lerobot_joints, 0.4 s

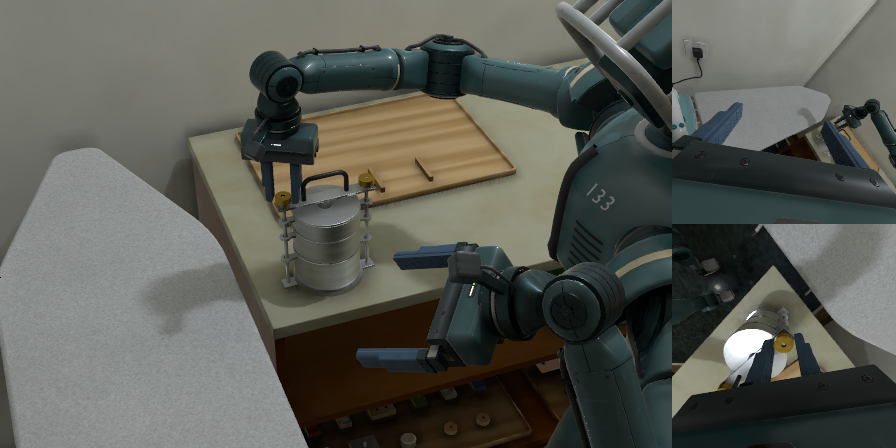R joints 78 38 -66 78 77 -104 132, 550 -249 185, 0 0 -100, 100 -9 0, 30. L joints 15 71 44 136 -85 83 39, 362 312 450, 84 -37 -40, -27 -92 28, 110. Torso joints 432. Base. Camera 333 1161 1199, 8 -79 -60, -100 -8 -2
{"right_j1.pos": 78.4, "right_j2.pos": 37.9, "right_j3.pos": -66.0, "right_j4.pos": 77.6, "right_j5.pos": 76.8, "right_j6.pos": -104.2, "right_j7.pos": 131.5, "right_grip.pos": 27, "left_j1.pos": 14.8, "left_j2.pos": 70.9, "left_j3.pos": 44.3, "left_j4.pos": 135.6, "left_j5.pos": -85.4, "left_j6.pos": 82.5, "left_j7.pos": 38.7, "left_grip.pos": 100, "t1.pos": 431.8, "forward.pos": 0.0, "left.pos": 0.0, "turn_left.pos": 0.0}

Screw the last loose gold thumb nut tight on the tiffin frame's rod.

{"right_j1.pos": 80.1, "right_j2.pos": 38.4, "right_j3.pos": -69.1, "right_j4.pos": 77.7, "right_j5.pos": 78.5, "right_j6.pos": -102.6, "right_j7.pos": 79.3, "right_grip.pos": 27, "left_j1.pos": 14.8, "left_j2.pos": 70.8, "left_j3.pos": 44.3, "left_j4.pos": 135.7, "left_j5.pos": -85.4, "left_j6.pos": 82.6, "left_j7.pos": 38.7, "left_grip.pos": 100, "t1.pos": 432.4, "forward.pos": 0.0, "left.pos": 0.0, "turn_left.pos": 0.0}
